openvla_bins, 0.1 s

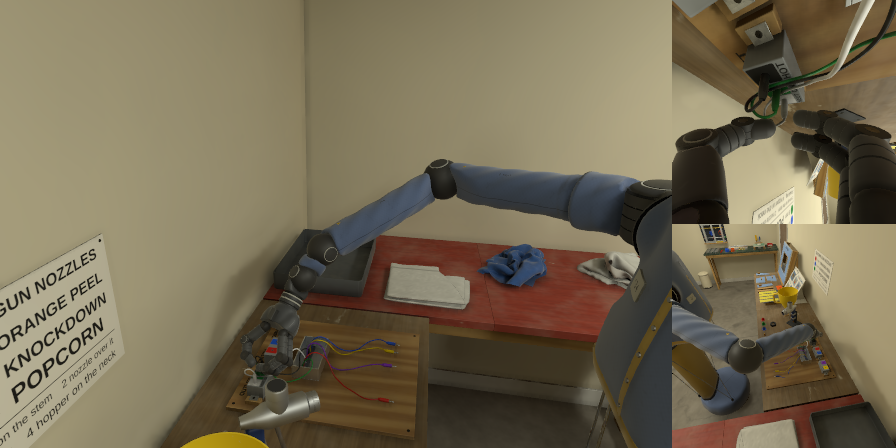R -204 368 1160, -43 84 -31, 81 21 -55, 19, tips 0 -21 159, 15 20 160, -15 20 160. Base. Camera 842, 1 -93 -36

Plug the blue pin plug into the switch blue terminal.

135 119 130 131 140 126 34 128 128 128 128 128 128 128 128 128 128 128 128
